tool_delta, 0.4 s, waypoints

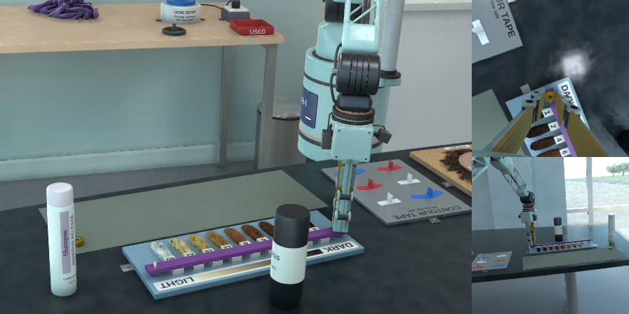R 277 781 1528, 0 100 0, -7 0 -100, 26. Camera 839, 2 39 92, 100 -5 0

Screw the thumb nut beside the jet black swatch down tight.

R500499500500500577492
